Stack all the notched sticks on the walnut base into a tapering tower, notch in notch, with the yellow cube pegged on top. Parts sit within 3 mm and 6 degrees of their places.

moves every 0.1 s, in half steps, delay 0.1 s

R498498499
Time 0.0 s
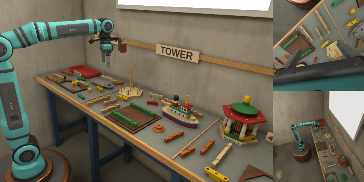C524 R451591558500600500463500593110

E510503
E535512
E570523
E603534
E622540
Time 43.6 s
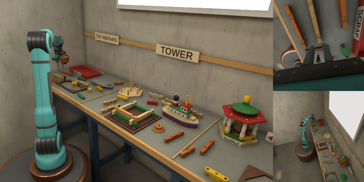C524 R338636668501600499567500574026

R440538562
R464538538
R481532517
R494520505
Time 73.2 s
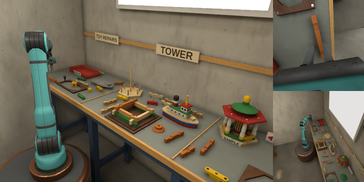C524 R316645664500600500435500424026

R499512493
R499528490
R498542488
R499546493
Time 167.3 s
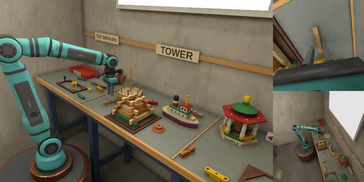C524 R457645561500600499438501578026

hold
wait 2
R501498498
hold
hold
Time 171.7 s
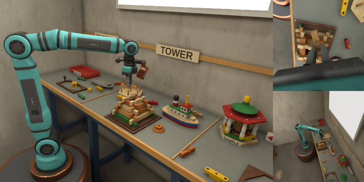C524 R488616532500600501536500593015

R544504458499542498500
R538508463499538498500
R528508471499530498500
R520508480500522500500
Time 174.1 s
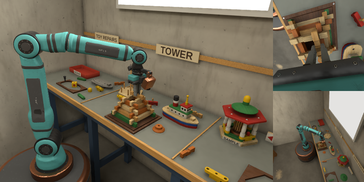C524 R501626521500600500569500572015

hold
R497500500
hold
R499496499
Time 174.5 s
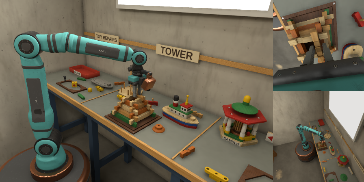C524 R501627521500600500569500572026

R499486501
R500474500
R507458502500502500500
R524448502
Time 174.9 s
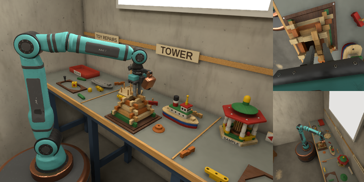C524 R501624521500600500569500572026

R554448507
R582454509500502500500
R606466511500504500500
R622476512500506500500
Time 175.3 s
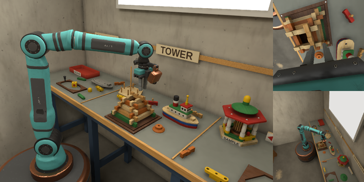C524 R511616522500600500570500571026

R626486513500506500500
R629490514500506500500
R629494513
R628496513501504499500
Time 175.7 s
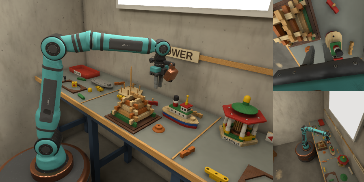C524 R534613524499600500573501568026

R628500512501504499500
R629502513499506499500
R628506514499506499500
R627512514499506499500
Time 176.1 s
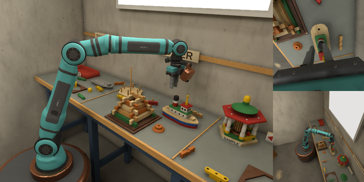C524 R557613526500600500575501566026

R626520514501506498500
R623528513
R615544513501504498500
R599560509500504500500
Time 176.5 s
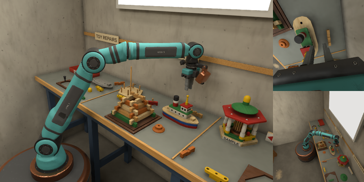C524 R580618529500600500577500564026

R573580509
R550594505
R525598504
R509592502
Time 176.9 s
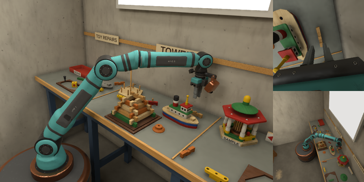C524 R594633530499600500578501563026

R499570502
R497546500
R497520500
hold
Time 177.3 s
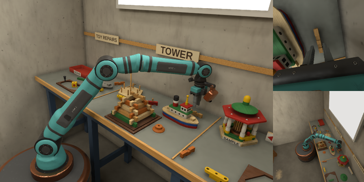C524 R594645530500600500578500563026

hold
hold
hold
R497512500498502499500
R498526499500502497500
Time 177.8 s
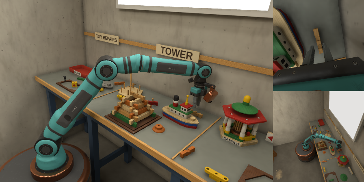C524 R594646530500600500578500563026

R500540500
R500542500
R499540502
R497534500
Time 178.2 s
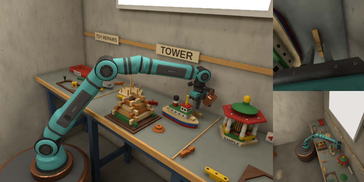C524 R594653530501600500578500562026

R497524500
R497518500
hold
hold
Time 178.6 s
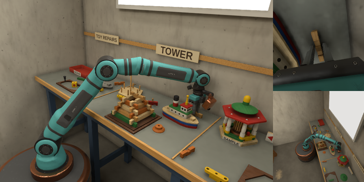C524 R594658530501600500579500562026

R499498502
R499498502500500500474
hold
hold
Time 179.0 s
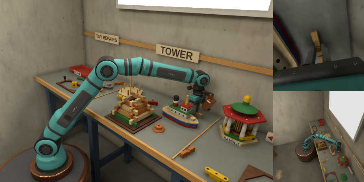C524 R595658530501600500579500562015

R497496500
R497492500
R496482499
R490462500
R483438499
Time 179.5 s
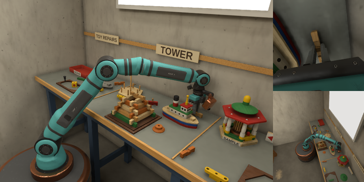C524 R594657530501600500578500562015

R471412498
R459394493500498500500
R446388491
R436388490
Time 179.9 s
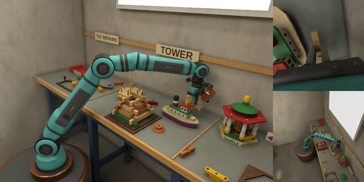C524 R589642529501600500578500562015

R428392491500498500500
R422396489
R415402488500496500500
R409410485
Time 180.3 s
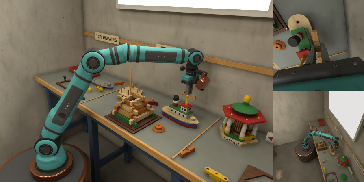C524 R577623527501600500577499563015

R401418486499496502500
R395428483499496502500
R386442483
R381456480500496500500
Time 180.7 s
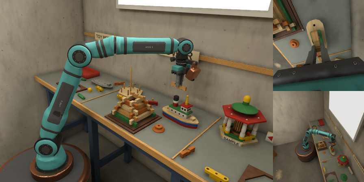C524 R560610524501600500576500565015

R377472481500496500500
R374486481500494500500
R373498481
R373506480500494500500
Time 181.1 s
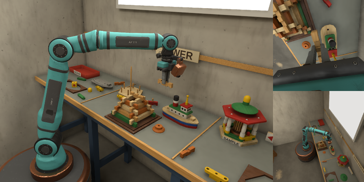C524 R538606520501600500574500567015

R375512480
R375520480500494500500
R375526481
R378530480499496501500
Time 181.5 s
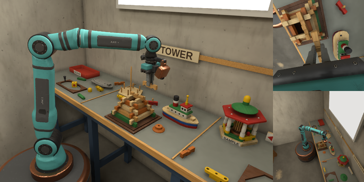C524 R516609517501600500572499569015

R387534482499496501500
R404538484
R426538489
R452532491500498500500
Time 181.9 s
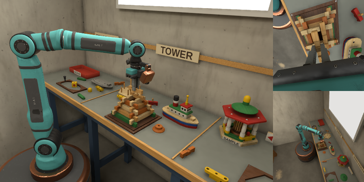C524 R498614514501600500571500571015

R473520496
R489508497
hold
hold
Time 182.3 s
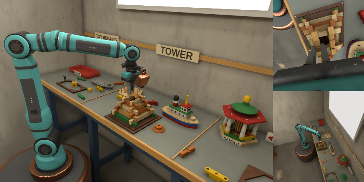C524 R492619513501600500570500571015

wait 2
R499508499
R499520496501498501500
R499530496
R499530499
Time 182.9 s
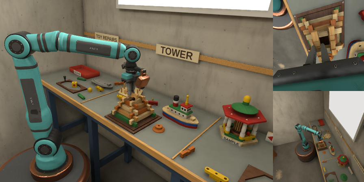C524 R492621513500600500570500572015

R497524500
R497518500
R497512500
R499508501500500500511
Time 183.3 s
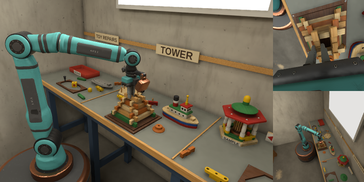C524 R492626512500600500569500572015

hold
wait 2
R497496500
R497488500
R499476499
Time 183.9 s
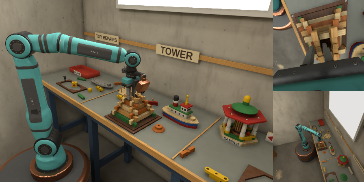C524 R492627513500600500569500572026

R504458493500498500500
R512444483500492500500
R529440467500482500500
R547446448500472500500
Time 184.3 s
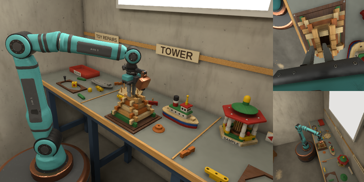C524 R493621511500600500568500573026

R561460430500464500500
R570472421500458500500
R573480416500456500500
R574486415499456498500
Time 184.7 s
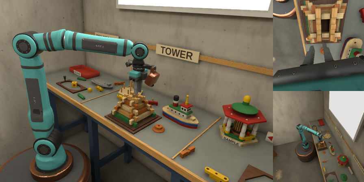C524 R503613501500600500552500585026

R576490416499456498500
R574492415499456498500
R575494418500454500500
R574498417500456500500
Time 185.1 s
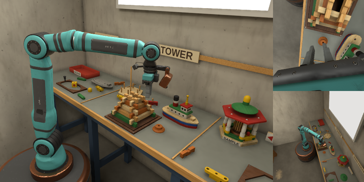C524 R517611486500600500527500596026

R573500418500456500500
R574500418500456498500
R575502417500454498500
R574504416498454498500
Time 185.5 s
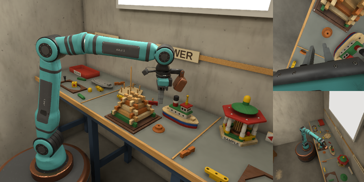C524 R530611470500600501500499600026

R574510417498456500500
R573514418498456500500
R573522418500456500500
R572532419500456500500
